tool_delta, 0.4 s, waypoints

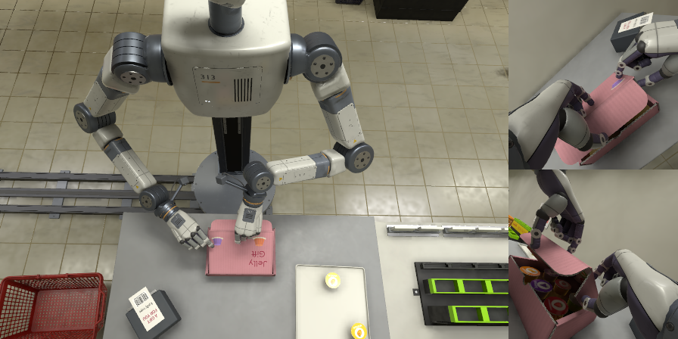R -109 1077 196, 61 68 -42, 43 -72 -55, 20, tips 15 23 124, 15 71 125, 6 44 74, -10 40 66, -21 39 59. L -3 1051 228, -6 100 -4, 18 5 98, 37, tips 15 -11 125, 15 -83 125, 6 -44 74, -10 -40 66, -21 -39 59. Base. Camera 1987, 3 92 38, 100 -4 0

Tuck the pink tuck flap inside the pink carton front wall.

R499500500500500500505t500496501i500502500m500500500r500500501l501500500 L499500507509500500489t500488500i500500500m500500499r500499500l500500500 B500500500
